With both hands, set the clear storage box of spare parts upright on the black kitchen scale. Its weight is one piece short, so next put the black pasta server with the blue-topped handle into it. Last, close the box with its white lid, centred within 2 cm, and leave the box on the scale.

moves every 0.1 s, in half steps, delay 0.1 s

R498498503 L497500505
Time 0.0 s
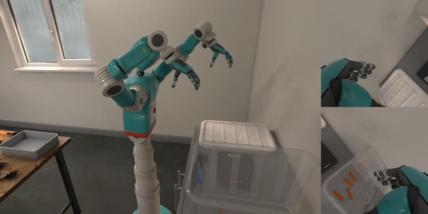C525 R518555407500600500597500475063t510492581i514569582m503570583r492570580l481569568e455548411 L561553463500600500403500525063t510508581i514431582m503430583r492430580l481431568e519549504

R498506503 L497506505e500508496
R498520503e507522497 L497522505e503522499
R498536503e508540495 L497540505e505536503
R498546503e508548495 L497548505e509546505
R498548503e506548494 L495548504e509546505
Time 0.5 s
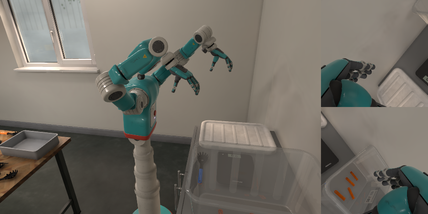C525 R518561407500600500597500475063t510492581i514569582m503570583r492570580l481569568e456553410 L562559463500600500403500525063t510508581i514431582m503430583r492430580l481431568e520552505

R498540503e507544497 L495540504e503542499
R495524504e506530501 L495524504e497530493
R495506504e506512501 Le495516492
hold
hold
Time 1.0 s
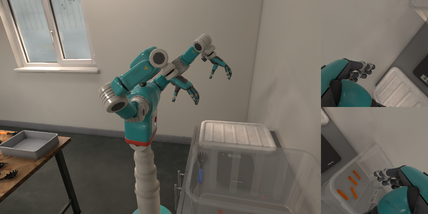C525 R517568407500600500597500475063t510492581i514569582m503570583r492570580l481569568e456562410 L561566463500600500403500525063t510508581i514431582m503430583r492430580l481431568e521561506

L497502505
hold
hold
L497502501497500501500
L497504493491500499500
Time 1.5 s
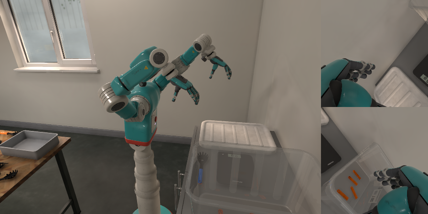C525 R518568407500600500597500475063t510492581i514569582m503570583r492570580l481569568e456562410 L561566463500600500403500525063t510508581i514431582m503430583r492430580l481431568e521561506

L498506480483500501500
L499508467472500504500
L498510452464500506500
L494510440452500510500
L489508430440500518500
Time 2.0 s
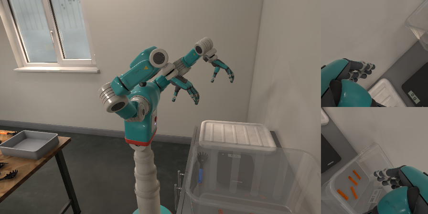C525 R518568407500600500597500475063t510492581i514569582m503570583r492570580l481569568e456562410 L561568453496597477403502525063t510508581i514431582m503430583r492430580l481431568e522563505

L482502421431498526500e516522496
L474494419423496538500e515524495
L467484419416496550500e518530494
L461472425408498563500e521536496
L458458437403500579500e522540499
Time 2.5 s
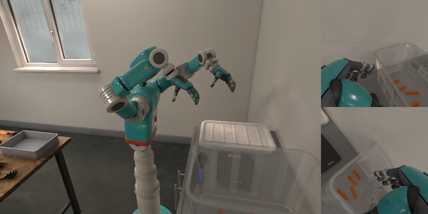C525 R517568407500600500597500475063t510492581i514569582m503570583r492570580l481569568e456562410 L555565430470555422405485526063t510508581i514431582m503430583r492430580l481431568e527569505

L462444454402502597500e519542495
L467436473402508616500e519542493
L470438491408518636500e517544491
L480446506418530654500e513544494
L492460516427540666500
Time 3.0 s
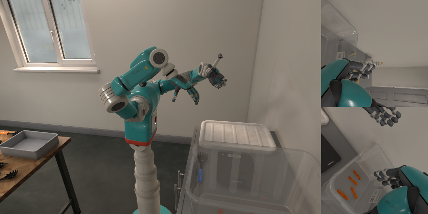C525 R518568407500600500597500475063t510492581i514569582m503570583r492570580l481569568e456562410 L546548420469442425454439565063t510508581i514431582m503430583r492430580l481431568e532579505

L510476522432546674500
L525496524436552679500
L533518522438556680500e505546489
L535538519437554677500e504544493
L530562509441552675500e502536489
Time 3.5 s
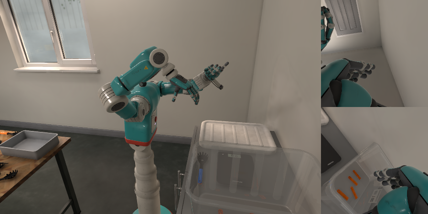C525 R518568407500600500597500475063t510492581i514569582m503570583r492570580l481569568e456562410 L555547426568439459557508582063t510508581i514431582m503430583r492430580l481431568e534589503

L499610467465544661500e494532480
L454658421510530616500e484512460
L429684408544518571500e478500456
L446696446545500572500e480506460
L480686502525472602500e489522479
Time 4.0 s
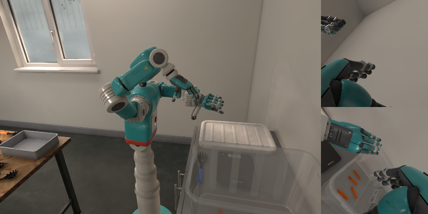C525 R517568407500600500597500475063t510492581i514569582m503570583r492570580l481569568e456563410 L548586411578530445527563573063t510508581i514431582m503430583r492430580l481431568e532595497

L497664543507448616500e497532493
L494640560502436609500e497538501
L482622564504434594500e497532498
L473610563509436578500e496530500
L476606563515440565500i501528518e496532500
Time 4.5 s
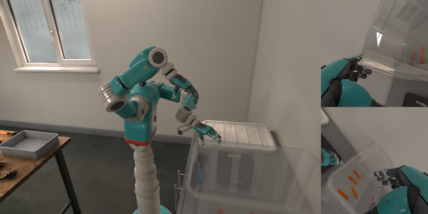C525 R517567408500600500597500475063t510492581i514569582m503570583r492570580l481569568e456562410 L543625423536590477438542566063t510508581i512400556m503430583r492430580l481431568e531602495

L475592557516446554500i502544538e494532499
L473574549516454543500e495524497
L471542543515464530500i501515507e497512498
L474526538512474519500i500498499e497510501
L483514527507484511500i500494498e497508498
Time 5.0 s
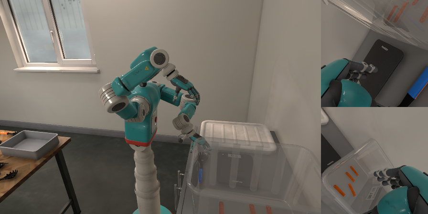C525 R518568407500600501597500475063t510492581i514569582m503570583r492570580l481569568e456563410 L536644436504600497406504535063t510508581i514436584m503430583r492430580l481431568e530609496

L492506514504492505500i500495499e498502499
hold
hold
L499498502500500500500
hold
L498500503t500496501i500502500m500504500r500504500l500503502
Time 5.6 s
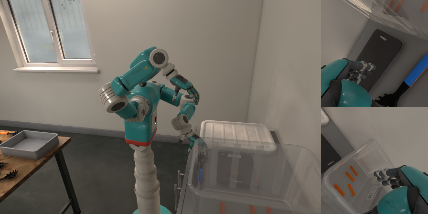C525 R518568407500600500597500475063t510492581i514569582m503570583r492570580l481569568e456562410 L535646438500600500404500529063t510508581i514432582m503430583r492430580l481431568e530609496

L502510497t500493502i500501500m500501500
L506524487500498500500t500488502i500503501m500503500r500506500l500504502
L509542477499496502500t500491500i500505499m500509500r500508500l500506503
L511556470t500492499i500509499m500512500r500512500l500507503e465534469
L509558473500498500500t500494499m500512500r500510500l500509502e462536470
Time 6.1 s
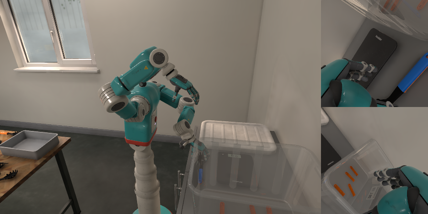C525 R518568407500600500597500475063t510492581i514569582m503570583r492570580l481569568e456562410 L537653434499600500404499527049t510496583i514438584m503437583r492438580l481437571e527612494

L505554484t500498499m500505500r500505500l501504501e465532477
L503546495498498499500t500499500m500501500r500503500l500504500e473530486
L500538500t500493500i500504500m500501500l500502500
L498530503t500498500i500503500m500502500
L498522503500500500500t500495500
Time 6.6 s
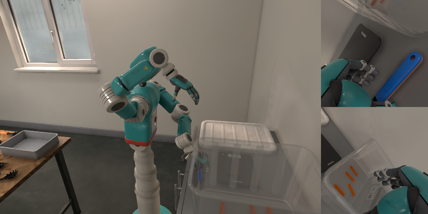C525 R518568407500600500597500475063t510492581i514569582m503570583r492570580l481569568e456562410 L538665431500600500403500526035t510490582i514446583m503445583r492447580l482445572e520620489

L498516503t500502500
L498510503m500501500
hold
hold
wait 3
L496496507
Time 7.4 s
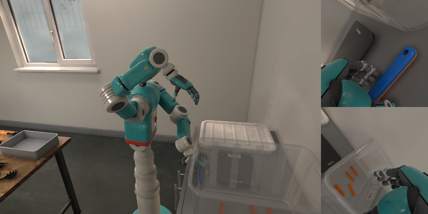C525 R518568407500600500597500475063t510492581i514569582m503570583r492570580l481569568e456562410 L538669431500600500404500526034t510491582i514447583m503447583r492447580l482446572e518622488

hold
hold
hold
L498494503
L498492503t500495500i500505500m500505500r500505500l500504500
hold
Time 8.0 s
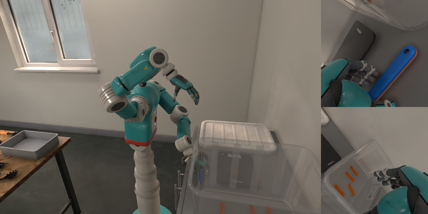C525 R518568407500600500597500475063t510492581i514569582m503570583r492570580l481569568e456562410 L538668431500600500403500526034t510491582i514447583m503447583r492447580l482446572e518622489

Lt500495500i500505500m500505500r500505500l500504500
Lt500495500i500505500m500505500r500505500l500504500
Lt500495500i500505500m500505500r500505500l500504500
Li500505500m500505500r500505500l500504500
Lt500495500i500505500m500505500r500505500l500505500
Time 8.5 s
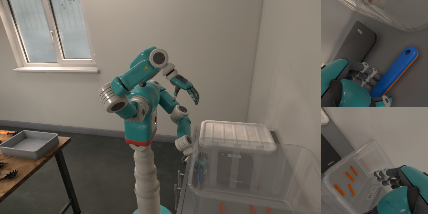C525 R518568407500600500597500475063t510492581i514569582m503570583r492570580l481569568e456562410 L538668431500600500403500526020t510484582i514455583m503455583r492454580l482452572e519622489

Lt500495500i500505500m500505500r500505500l500505500
Lt500500499i500505500m500506500r500505500l500506500
Lt500494498i500502499m500501499r500505500l500506500
Lt501487496i500504498m500501498r500501499
Lt501481494i499505498m500501498r500501499
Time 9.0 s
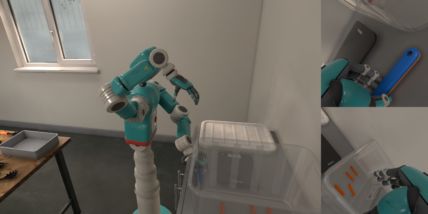C525 R518568407500600500597500475063t510492581i514569582m503570583r492570580l481569568e456562410 L538668431500600500404500526014t510484582i514460583m503460583r492461581l481460572e519622489

Li499506498r500502499
Lt500486495i499508497m500504498r500502499
Lt500487496i500510497
Lr501503499
Lt499487496i500509497r501502499
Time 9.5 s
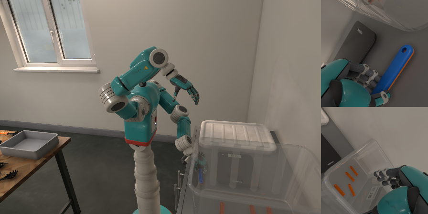C525 R518568407500600500597500475063t510492581i514569582m503570583r492570580l481569568e456562410 L538668431500600500404500526012t511480582i513458583m502458582r491460580l481462572e519622489

hold
hold
L492498505
L487498506
L478498510t500485495i500507498m500503500r500501500
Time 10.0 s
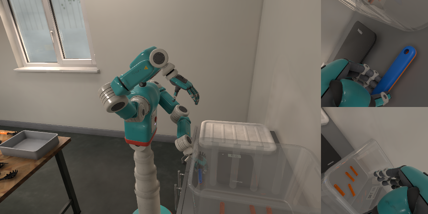C525 R518568407500600500597500475063t510492581i514569582m503570583r492570580l481569568e456562410 L537668431500600500403500526012t510481582i513459583m502459582r492460580l481462572e519622489

L470498510500498500500e492516505
L468498511
L468498511
L476498509
L484498507500498500500t500489497i500506498
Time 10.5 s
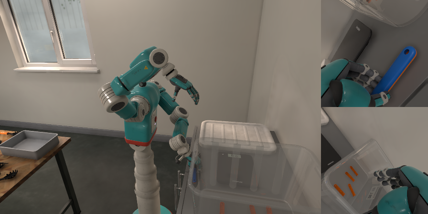C525 R517568407500600500597500475063t510492581i514569582m503570583r492570580l481569568e456562410 L531668433500600500403500525012t510481582i514458583m502458583r492459581l481462572e518625491

L490498505t500496499i500502499m500501499r500501500
Lt500501500i500499500m500499500r500499500l500499500
Lt500503500i500497500m500496500r500496500l500496500
Lt500505500i500495500m500495500r500495500l500495500
Lt500508500i500492500m500492500r500492500l500487500
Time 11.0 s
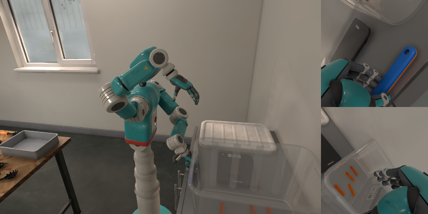C525 R518568407500600500597500475063t510492581i514569582m503570583r492570580l481569568e456562410 L528668434500600500403500525016t510483582i514457583m502457583r492458581l481461572e518626491

Lt500505500i500494500r500493500l500490500
Li500497500
Ll501497499
Lm501500500
hold
hold
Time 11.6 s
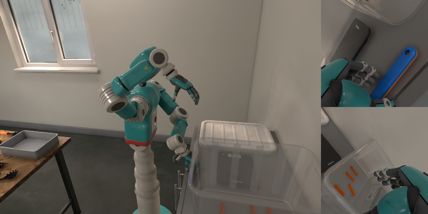C525 R518568407500600500597500475063t510492581i514569582m503570583r492570580l481569568e456562410 L529668434499600500403499525029t510489582i514450583m503449583r492449581l482448572e518626491

R499502497501504498500 L498482503t500501500i500498500m500499500r500499500l500498500
R501506491503508495500 L495464504t500505500i500495500m500495500r500495500l500494500
R504510481507514492500 L493436503i500495500
R506514475508518491500 L492416505501502498500t500505500i500495500m500495500r500495500
R507516469509522489500 L494410506501508494500t500505500i500495500m500495500r500495500l500498500e525452497
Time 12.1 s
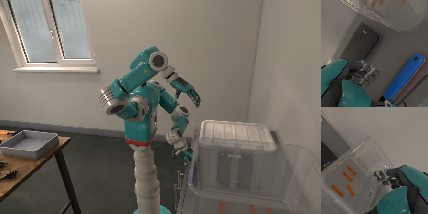C525 R518569404504600504595498468063t510492581i514569582m503570583r492570580l481569568e456564409 L528658434500600500403500525038t510493582i514445583m503445583r492445581l482443572e520623491

R508516467509524489500 L497416505502514489500t500505500i500495500m500495500r500495500l500498500e530438497
R508518467511526490500 L501428505504522486500t500504500l500498500e528436500
R508518467512526488500 L506438506504528481500t500504500i500496500m500496500r500496499l500497499e523442505
R508518467510524487500 L508444507505530480500t500503500l500496499e520452510
R506520466509524489500 L508446507505530480500t500504500i500496500m500496500r500496500l500496498
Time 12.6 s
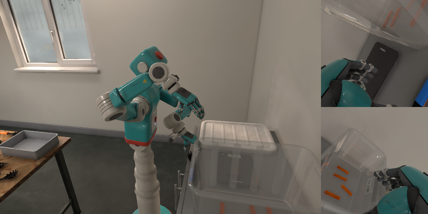C525 R521574394516598511584493447063t510492581i514569582m503570583r492570580l481569568e455568406 L529639434512599502410510542050t510499582i514439583m503439583r492439580l482439571e527609491

R506518466509524489500 L510444506506530478500i500498500
R508516467510524487500 L510444506506532478500t500504500i500497500m500497500r500497500l500497499e513448513
R507518469510526487500 L508446507505532480500r500498500l500499500e513442517
R507518469510526487500 L508446507504530479500t500503500i500497500m500497500r500497500l500498499e510452518
R506518466510524487500 L508446507504530479500l500498499e509466520
